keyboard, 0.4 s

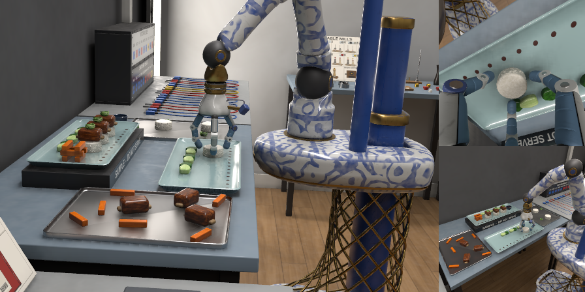R 1 415 1567, 1 100 0, -85 0 -53, 69, tips 0 -42 146, 37 21 146, -37 21 146. Base. Camera 450, 1 26 97, 100 -5 0

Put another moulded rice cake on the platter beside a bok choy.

> r9
